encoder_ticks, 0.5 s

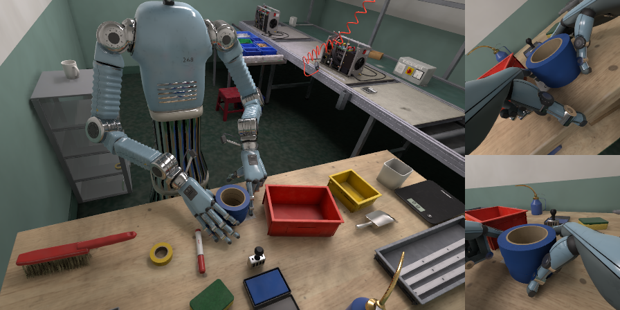R joints 16 21 -36 92 27 -29 47, 505 54 917, -8 66 -74, 98 17 5, 108, tips 17 28 125, 25 157 127, 6 196 114, -18 202 93, -42 176 76. L joints 2 32 -22 116 14 -60 29, 451 161 905, -8 -6 -100, -99 13 7, 83, tips 68 -22 116, 25 -180 114, 6 -63 69, -9 -58 64, -21 -58 56. Torso joints 535. Camera 1003 -167 1596, -70 33 -63, 36 93 8
2227,2281,1636,3098,2353,1721,2579,108,17,28,125,25,157,127,6,196,114,-18,202,93,-42,176,76,2065,2409,1803,3364,2204,1363,2376,83,68,-22,116,25,-180,114,6,-63,69,-9,-58,64,-21,-58,56,535

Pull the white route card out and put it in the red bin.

2231,2283,1637,3099,2356,1717,2579,108,19,40,127,26,151,130,6,196,115,-18,202,94,-42,176,76,2068,2409,1802,3360,2207,1354,2376,85,68,-20,115,31,-185,111,6,-62,70,-10,-58,63,-20,-58,57,535
